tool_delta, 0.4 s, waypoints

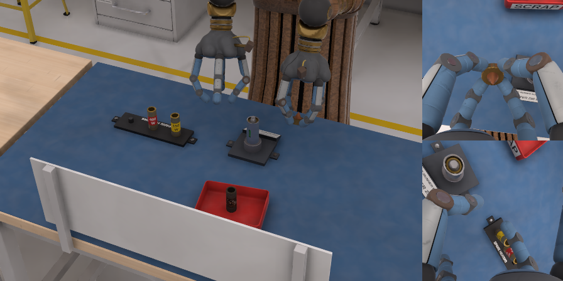R -10 1142 1526, -5 87 -48, -100 -2 6, 46, tips 0 -33 179, 139 0 164, 0 33 178, -138 0 164. L 194 1150 1437, -14 91 -38, -84 -32 -44, 27, tips 0 24 178, 24 1 178, 0 -23 177, -23 0 178. Camera 1307, -2 65 76, 100 3 0

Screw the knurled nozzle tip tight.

R487578490491506514501i504500496m500500500r492500493 L437550485516484492485t499467478i457503469m500539473r544503466
